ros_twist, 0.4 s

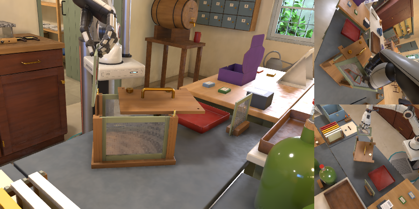R 687 -270 1102, 35 -17 -92, 20 97 -10, 2, tips 21 54 176, 29 79 178, 6 76 178, -18 71 172, -39 75 155. Base. Camera 1535 -537 1282, -79 48 -38, 49 87 8

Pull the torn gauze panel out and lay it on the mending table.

twist: {linear: {x: -0.017, y: -0.031, z: -0.016}, angular: {x: -0.25, y: 0.06, z: -0.27}}
gripper: {position: 0.000}
thumb: {thumb_x: 0.000, thumb_y: 0.000, thumb_z: 0.000}
index: {index_x: 0.000, index_y: 0.000, index_z: 0.000}
middle: {middle_x: 0.000, middle_y: 0.000, middle_z: 0.000}
ring: {ring_x: 0.000, ring_y: 0.000, ring_z: 0.000}
little: {little_x: 0.000, little_y: 0.000, little_z: 0.000}
cmd_vel: {linear: {x: 0.000, y: 0.000}, angular: {z: 0.000}}
